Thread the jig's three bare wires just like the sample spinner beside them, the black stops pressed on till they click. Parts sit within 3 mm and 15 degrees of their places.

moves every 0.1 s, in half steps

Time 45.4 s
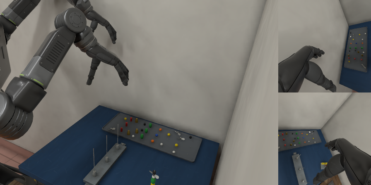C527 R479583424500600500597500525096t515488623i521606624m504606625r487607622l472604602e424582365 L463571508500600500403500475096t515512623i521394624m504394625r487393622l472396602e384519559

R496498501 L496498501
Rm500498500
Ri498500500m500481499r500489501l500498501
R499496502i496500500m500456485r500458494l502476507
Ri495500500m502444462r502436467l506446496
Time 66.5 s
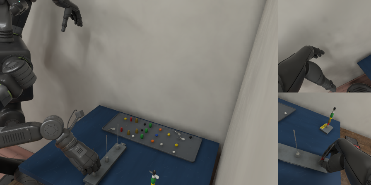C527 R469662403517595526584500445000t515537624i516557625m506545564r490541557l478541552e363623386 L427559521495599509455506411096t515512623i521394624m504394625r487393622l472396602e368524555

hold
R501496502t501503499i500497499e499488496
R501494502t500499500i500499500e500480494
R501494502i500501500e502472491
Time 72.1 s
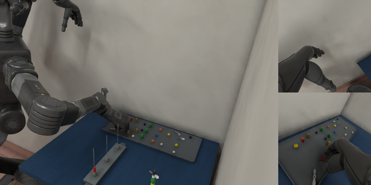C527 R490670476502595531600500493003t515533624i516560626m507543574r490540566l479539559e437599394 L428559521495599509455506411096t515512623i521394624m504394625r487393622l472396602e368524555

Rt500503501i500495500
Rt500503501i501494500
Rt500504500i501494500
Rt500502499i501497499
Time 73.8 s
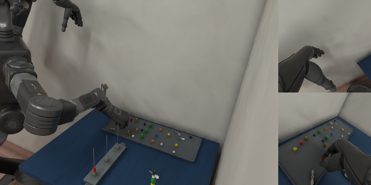C527 R490663475503595531599500489000t515536625i516556626m507544565r490541558l479540552e434598392 L428559521495599509455506411096t515512623i521394624m504394625r487393622l472396602e368524555

R495414456500526500500
R494406452500530500500
R493404448500530500500e462502478
R493406448500532500500
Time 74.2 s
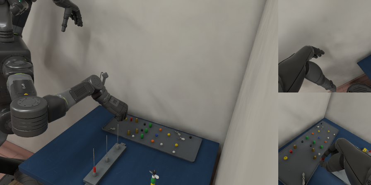C527 R489645465509595530596500471000t515536625i516556626m507545564r490541558l478541552e426596387 L427559521495599509455506411096t515512623i521394624m504394625r487393622l472396602e368524555

R494420443500534500500
R493438442498536501500
R493456440498538501500
R495462439498538501500
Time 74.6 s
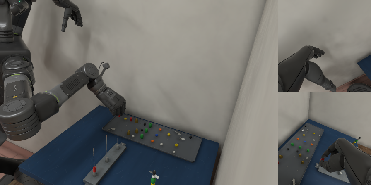C527 R488633453516595527586500449000t515536625i516556626m507545564r490541558l478541552e421597384 L427559521495599509455506411096t515512623i521394624m504394625r487393622l472396602e368524555

R495472441500538500500
R496486445500536500500
R496504457500526500500
R497518476498516501500
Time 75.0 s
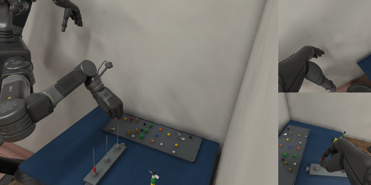C527 R488629443522595523573500432000t515536625i516556626m507545564r490541558l478541552e417597383 L427559521495599509455506411096t515512623i521394624m504394625r487393622l472396602e368524555

R498520492
hold
hold
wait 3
R503500503
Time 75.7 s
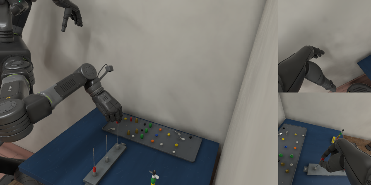C527 R487632441522595522570500429000t515536625i516556626m507545564r490541558l478541552e417597382 L427559521495599509455506411096t515512623i521394624m504394625r487393622l472396602e368524555

R505502503
R503504503
R501506504
R501508504
